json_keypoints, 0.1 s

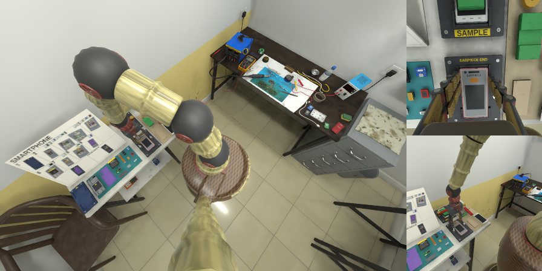R 527 72 857, 0 0 -100, -24 -97 0, 58. Camera 6 144 1736, 17 -32 -93, -87 -49 0
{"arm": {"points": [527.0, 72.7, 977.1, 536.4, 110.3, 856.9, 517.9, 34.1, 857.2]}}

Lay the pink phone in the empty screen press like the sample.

{"arm": {"points": [526.6, 72.8, 975.4, 538.2, 118.0, 855.3, 515.9, 27.0, 855.5]}}
